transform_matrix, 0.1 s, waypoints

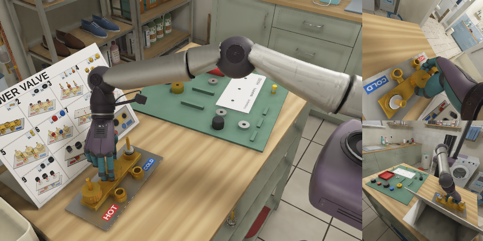R 619 319 918, 0 0 -100, -58 82 0, 53, tips 15 15 124, 24 83 125, 6 83 125, -10 40 66, -21 39 60. Base. Camera 115 682 1577, 45 -62 -64, -81 -59 0
matrix: -0.817 -0.576 0.002 0.619 -0.576 0.817 0.001 0.319 -0.002 -0.001 -1.000 0.918; gripper: 0.053; thumb: 0.015 0.015 0.124; index: 0.024 0.083 0.125; middle: 0.006 0.083 0.125; ring: -0.010 0.040 0.066; little: -0.021 0.039 0.060
base: 0.000 0.000 0.000

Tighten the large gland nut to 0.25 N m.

matrix: -0.911 -0.411 0.001 0.620 -0.411 0.911 -0.001 0.319 0.000 -0.002 -1.000 0.917; gripper: 0.032; thumb: 0.016 0.035 0.121; index: 0.023 0.072 0.124; middle: 0.006 0.073 0.123; ring: -0.010 0.040 0.064; little: -0.021 0.039 0.058
